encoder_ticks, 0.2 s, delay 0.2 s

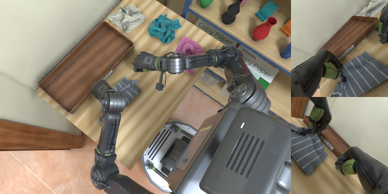R joints 24 47 -33 132 25 -72 40, 460 -174 70, 27 7 -96, 93 24 28, 0, tips 14 43 124, 22 52 126, 4 50 125, -13 50 122, -28 53 109. L joints 50 11 -51 105 21 -99 44, 498 -3 79, 1 1 -100, -98 21 -1, 0, tips 16 -44 122, 21 -57 125, 4 -53 124, -13 -51 121, -28 -53 110. Torso joints 381. Base. Camera 227 96 933, 14 -21 -97, -81 -59 1
2325,2588,1671,3547,2329,1232,2505,0,14,43,124,22,52,126,4,50,125,-13,50,122,-28,53,109,2613,2168,1473,3243,2289,923,2553,0,16,-44,122,21,-57,125,4,-53,124,-13,-51,121,-28,-53,110,381,0,0,2048

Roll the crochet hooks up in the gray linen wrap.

2325,2588,1671,3547,2329,1232,2505,0,15,47,123,21,49,125,4,49,125,-13,50,122,-28,53,109,2638,2177,1436,3190,2312,959,2585,0,17,-50,120,21,-51,123,4,-53,124,-13,-52,121,-28,-54,110,381,0,0,2048
